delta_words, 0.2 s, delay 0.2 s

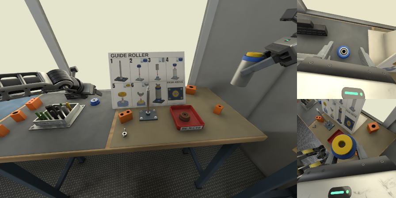R 345 112 356, -62 71 35, 50 0 87, 50. L -317 291 480, 0 71 71, 100 0 0, 78. Base. Head 0 34. Camera 1158, 0 56 83, 100 0 0

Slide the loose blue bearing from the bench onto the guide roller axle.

R up 1 tipaway 0 close 10 L left 2 down 11 B500500500 E500501
